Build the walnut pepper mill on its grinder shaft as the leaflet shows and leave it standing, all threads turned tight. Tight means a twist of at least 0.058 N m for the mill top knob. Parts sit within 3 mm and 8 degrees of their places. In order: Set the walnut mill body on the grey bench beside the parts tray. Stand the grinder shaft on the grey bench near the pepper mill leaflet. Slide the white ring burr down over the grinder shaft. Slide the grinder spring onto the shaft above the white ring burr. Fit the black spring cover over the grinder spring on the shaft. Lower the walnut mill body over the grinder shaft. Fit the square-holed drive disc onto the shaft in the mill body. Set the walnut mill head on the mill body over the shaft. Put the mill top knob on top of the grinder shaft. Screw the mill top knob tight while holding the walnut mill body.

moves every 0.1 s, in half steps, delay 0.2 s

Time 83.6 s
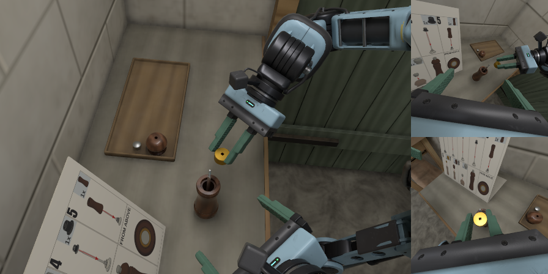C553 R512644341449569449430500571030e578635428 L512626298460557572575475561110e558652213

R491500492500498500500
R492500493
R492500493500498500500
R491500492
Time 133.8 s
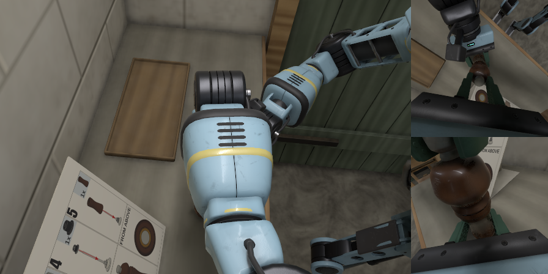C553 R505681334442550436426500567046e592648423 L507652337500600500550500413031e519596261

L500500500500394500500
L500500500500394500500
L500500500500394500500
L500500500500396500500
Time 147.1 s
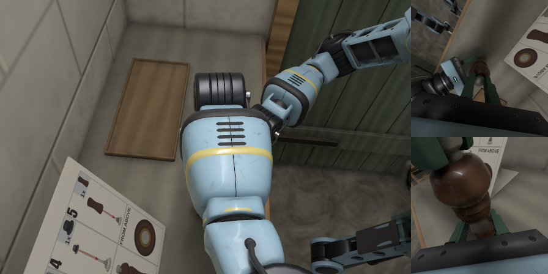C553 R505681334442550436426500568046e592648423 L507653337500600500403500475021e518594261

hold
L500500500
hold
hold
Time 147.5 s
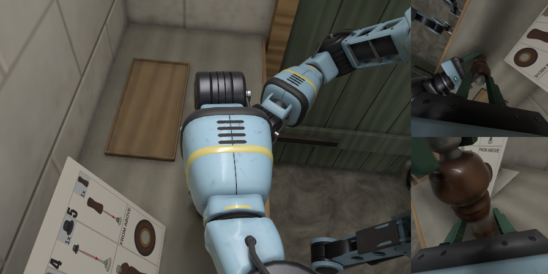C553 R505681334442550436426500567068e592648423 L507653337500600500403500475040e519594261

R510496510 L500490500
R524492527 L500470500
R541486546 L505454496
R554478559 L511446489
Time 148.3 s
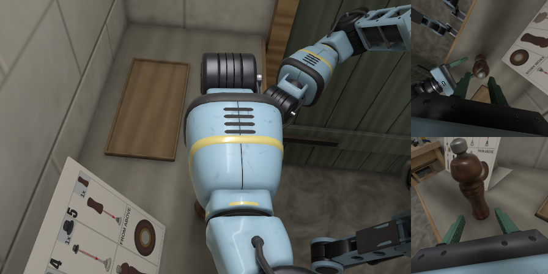C553 R518676348442550436426500567068e605634439 L511640333500600500403500475040e517587255

R516488518 L536484462
L526490475
L515496486
L506498495
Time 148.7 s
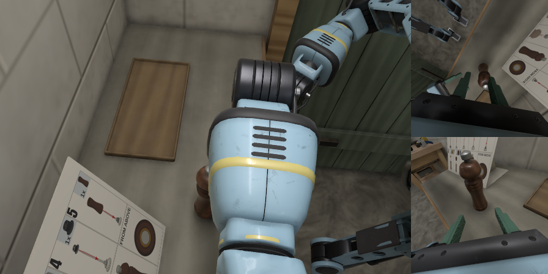C553 R523671354442550436426500567068e609627443 L520636324499600501403499475040e517585247

hold
L500500500
hold
hold
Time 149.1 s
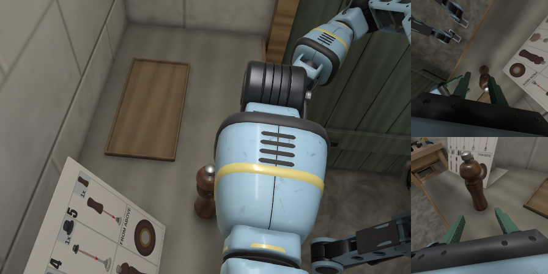C553 R523671354442550436426500567068e609628443 L521635323500600500403500475040e517585246

hold
hold
hold
hold
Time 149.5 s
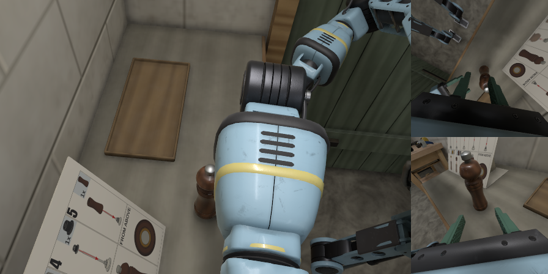C553 R523671354442550436426500567068e609628443 L521635323500600500403500475040e517585246

hold
hold
hold
hold
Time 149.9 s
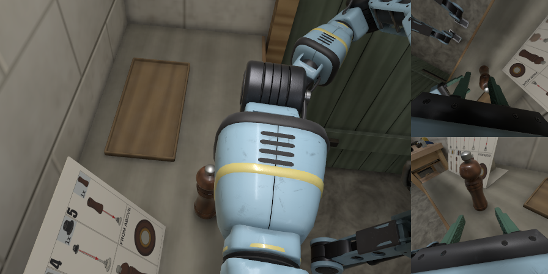C553 R523671354442550436426500567068e609628443 L521635323500600500403500475040e517585246

done
